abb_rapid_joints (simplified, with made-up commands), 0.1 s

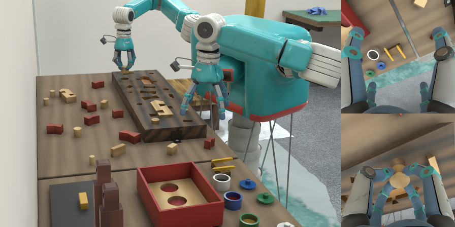R joints 97 119 -94 134 -77 81 28, 289 -459 100, -1 0 -100, -100 -9 1, 26, tips 0 -17 122, 20 0 122, 0 23 122, -19 0 122. L joints 84 76 -55 113 -74 101 -31, 418 282 182, 0 0 -100, 0 -100 0, 126, tips 0 73 123, 73 0 123, 0 -73 123, -73 0 123. Torso joints 316. Base. Camera 1116 1192 599, -51 -78 -36, -85 53 3
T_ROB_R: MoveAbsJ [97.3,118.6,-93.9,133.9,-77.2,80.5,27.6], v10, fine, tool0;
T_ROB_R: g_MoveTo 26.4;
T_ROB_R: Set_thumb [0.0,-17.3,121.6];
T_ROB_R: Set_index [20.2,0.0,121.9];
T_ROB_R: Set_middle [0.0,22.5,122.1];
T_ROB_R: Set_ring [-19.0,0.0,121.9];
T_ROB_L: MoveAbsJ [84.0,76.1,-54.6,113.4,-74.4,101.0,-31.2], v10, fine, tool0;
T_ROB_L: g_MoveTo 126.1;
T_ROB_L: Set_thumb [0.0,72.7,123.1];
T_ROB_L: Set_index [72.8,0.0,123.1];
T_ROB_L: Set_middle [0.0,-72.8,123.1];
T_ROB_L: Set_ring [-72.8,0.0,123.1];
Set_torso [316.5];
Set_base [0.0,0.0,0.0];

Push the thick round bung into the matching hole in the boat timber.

T_ROB_R: MoveAbsJ [96.1,117.7,-94.7,133.9,-78.6,79.2,28.2], v50, fine, tool0;
T_ROB_R: g_MoveTo 11.9;
T_ROB_R: Set_thumb [0.0,11.6,100.7];
T_ROB_R: Set_index [-19.9,2.0,88.9];
T_ROB_R: Set_middle [1.0,-20.5,84.1];
T_ROB_R: Set_ring [20.0,2.0,89.9];
T_ROB_L: MoveAbsJ [84.0,76.0,-54.6,113.3,-74.4,101.0,-31.3], v10, fine, tool0;
Set_base [0.2,0.0,0.0];
